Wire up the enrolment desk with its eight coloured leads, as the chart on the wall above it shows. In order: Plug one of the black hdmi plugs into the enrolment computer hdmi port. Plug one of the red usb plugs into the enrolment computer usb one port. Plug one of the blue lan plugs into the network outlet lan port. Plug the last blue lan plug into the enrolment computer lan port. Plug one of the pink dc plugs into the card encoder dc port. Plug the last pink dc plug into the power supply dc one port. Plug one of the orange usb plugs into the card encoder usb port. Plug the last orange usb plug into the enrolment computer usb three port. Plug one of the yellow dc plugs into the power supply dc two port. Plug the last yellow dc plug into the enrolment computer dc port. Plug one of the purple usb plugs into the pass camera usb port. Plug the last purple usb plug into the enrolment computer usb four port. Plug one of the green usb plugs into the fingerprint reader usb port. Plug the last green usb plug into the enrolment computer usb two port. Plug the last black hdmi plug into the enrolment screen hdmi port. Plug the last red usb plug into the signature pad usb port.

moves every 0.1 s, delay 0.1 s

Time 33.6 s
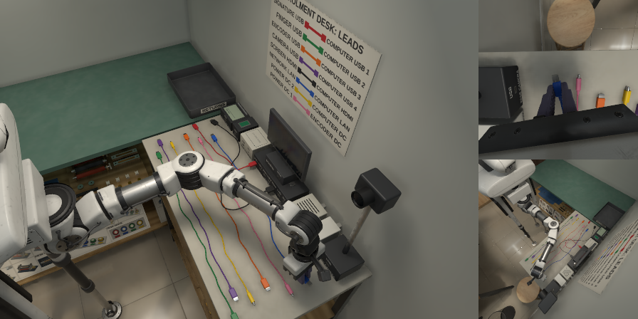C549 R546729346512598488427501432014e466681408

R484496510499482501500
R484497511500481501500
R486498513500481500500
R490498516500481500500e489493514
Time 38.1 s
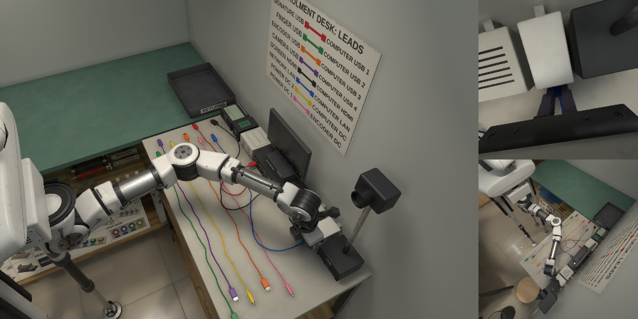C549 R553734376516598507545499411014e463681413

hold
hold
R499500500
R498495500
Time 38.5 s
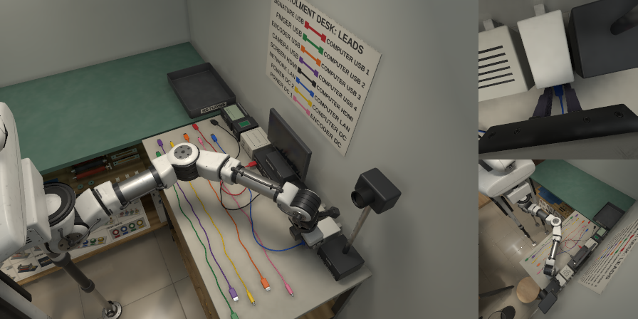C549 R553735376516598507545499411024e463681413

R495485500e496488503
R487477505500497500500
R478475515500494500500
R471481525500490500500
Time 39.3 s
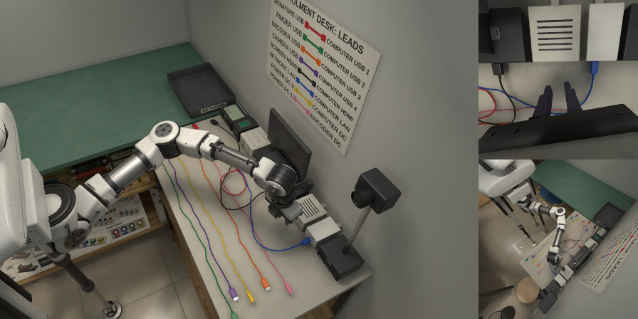C549 R535723392514598511565499424024e449673427

R467500541499483501500e466499525
R469500542499483501500e466498522
R471500544500484500500e468498519
R473500545500484500500e468499517
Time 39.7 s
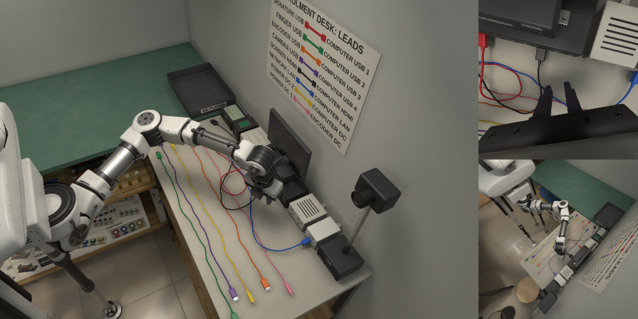C549 R520723413511598514583499444024e431673441

R474500546500483501500e471500514
R475500546500483501500e472500512
R476501546500484500500e472500511
R476500547500484500500e474499509
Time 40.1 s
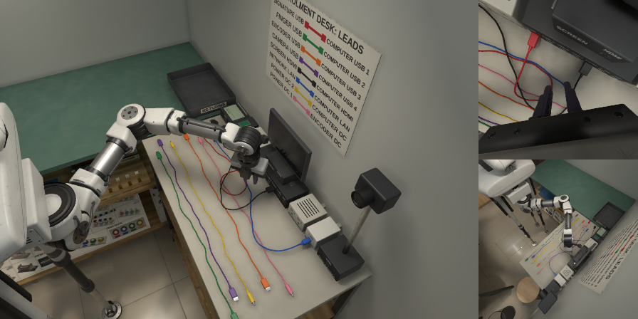C549 R510723430507598516593499464024e421673446

R475500547500483501500e474501508
R475500546500483501500e478499506
R476501546501484500500e479499505
R476501546501484500500e479502505
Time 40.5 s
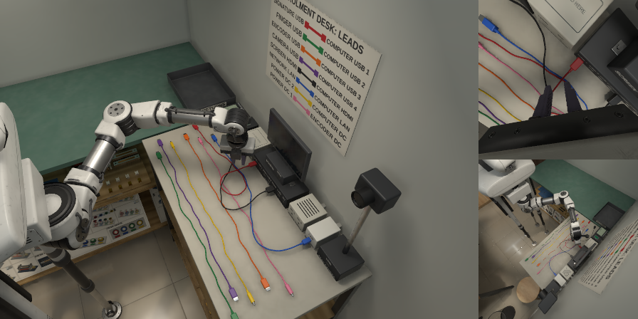C549 R499724453502598517600500491024e407673450

R475503546500484500500e481502504
R475505545500484500500e482501503
R474506545500483500500
R475506544500483500500
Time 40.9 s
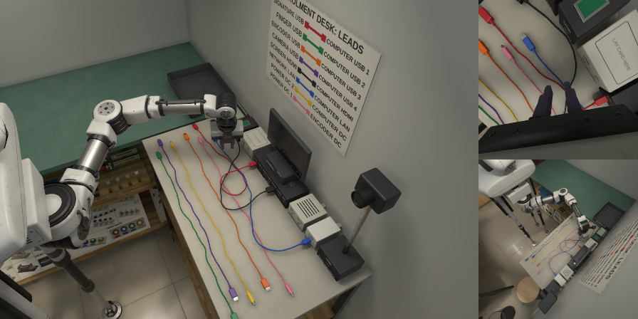C549 R489725470498599517599500512024e401673451

R476507542500484500500
R479507536501484500500e493501501
R483505528501485501500
R489502518500488501500
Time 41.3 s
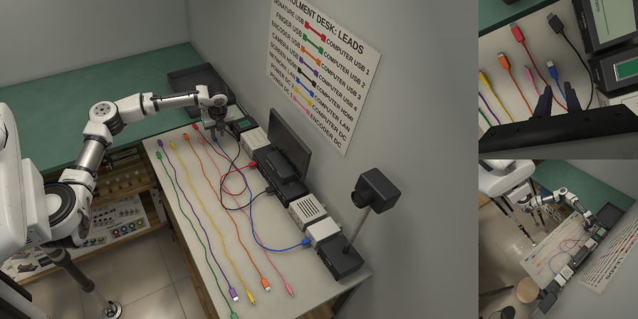C549 R480728487494599516593500536024e397676452

R495502509500492500500
R497501504
R498500502
hold
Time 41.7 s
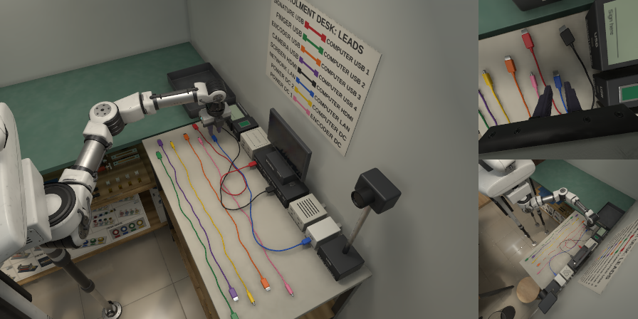C549 R477729491492599515589500545024e397676452

hold
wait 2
R500506500500499500500
R500512500
R500514500
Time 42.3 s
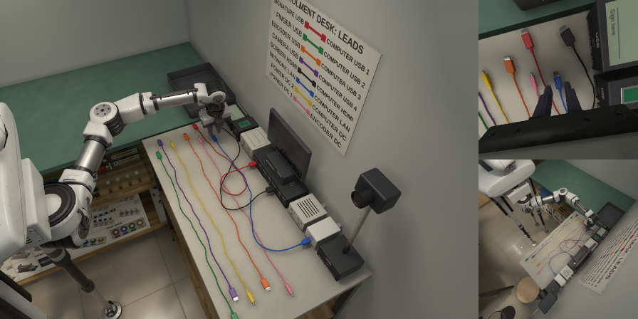C549 R477730491492598515589500546024e397676452

R500514500
R499514499
R499513499
R500510500
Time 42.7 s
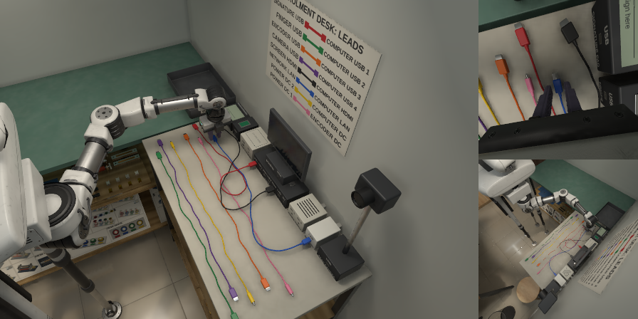C549 R477736491492598515589500546024e396680453

R500507500
R500504500
hold
R500501500500500500476
hold
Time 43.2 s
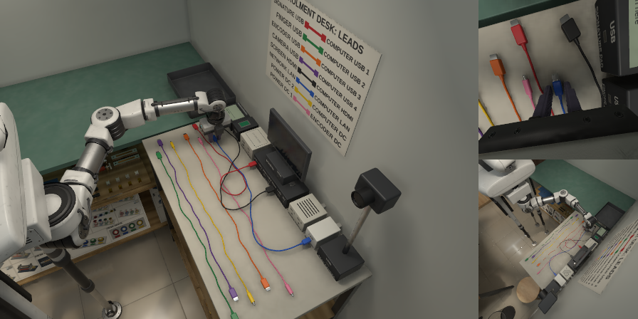C549 R477739491492598515589500546024e396682453

hold
hold
hold
hold
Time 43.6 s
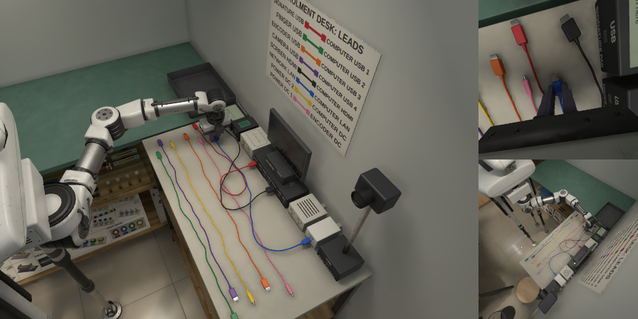C549 R477739491492598515589500546014e396682453

hold
hold
R498491498500501500500e496490499
R496481494500503500500e493485499
R496475483500507500500
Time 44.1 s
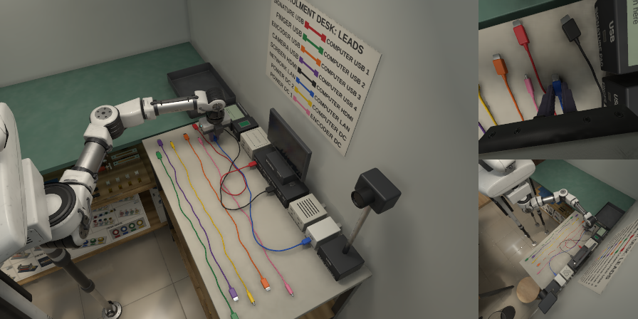C549 R476736491492598516589500545014e396680453

R498477471500512500500
R501486462500516500500
R503493457499518500500
R505498455499519501500e492495499
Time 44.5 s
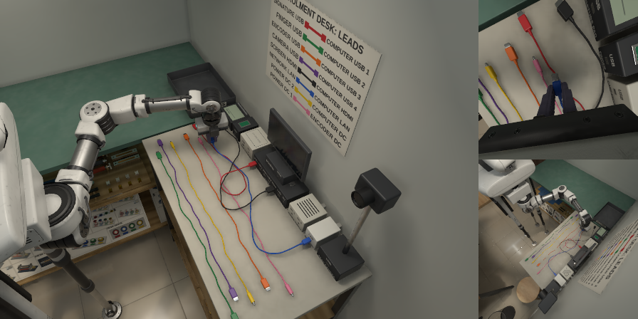C549 R476728477496598517596499527014e390675453

R506498455500519501500
R508498455499519500500
R510498456499519500500
R513499457499520500500e508499500
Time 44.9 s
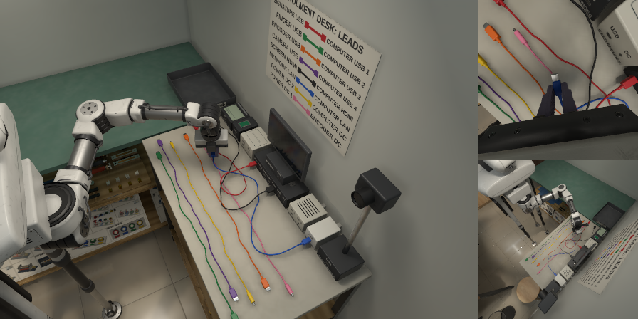C549 R478727458500598518600500498014e388674452

R517499458500519500500e516496499
R522499460500519500500e522499499
R527499462500519500500e527500498
R531499466499519500500e531502497
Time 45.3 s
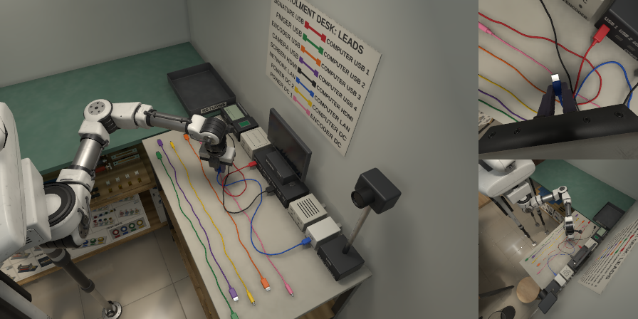C549 R486727440505598517595500469014e394674452

R534499470499519500500e534501495
R537499474500519500500e537501493
R539500476500519500500e538501491
R541500477500519499500
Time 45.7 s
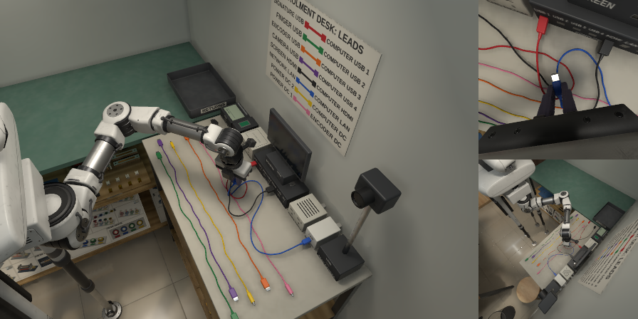C549 R501726427509599515583501444014e409674450

R541501479500519499500
R539504481500519499500
R536509483500519499500
R527515490500518499500e519508492
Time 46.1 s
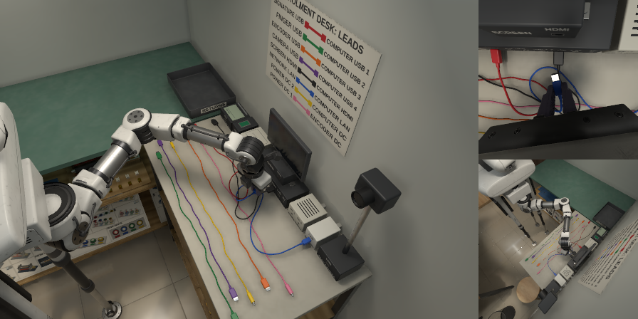C549 R520728417514599510560500420014e428677443

R516518497500516500500
R507513501500512500500
R503507500500507499500
R501503500
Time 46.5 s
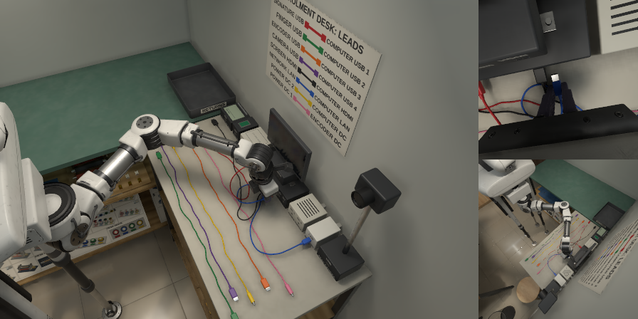C549 R525734416515599508545500411014e431680442

hold
hold
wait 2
R503500499
R506501498501500500500
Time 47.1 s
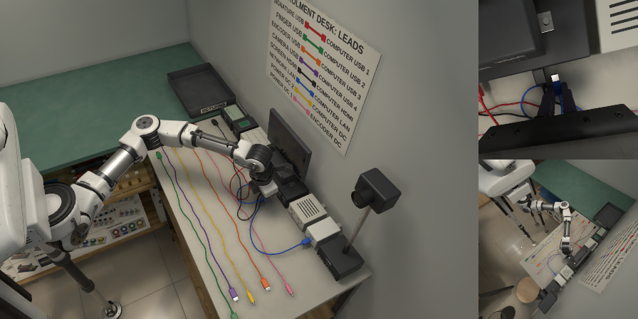C549 R525734416516598507545500410014e431681442

R507501499
R507500501
R507499503
R506500503
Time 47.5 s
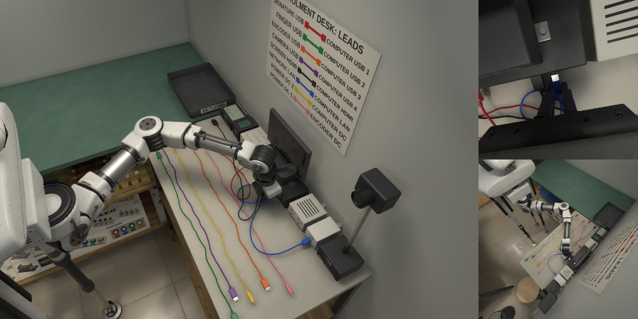C549 R528734416516598508545500410014e433681441

R506500503
R505500503
R506501503
R507501504
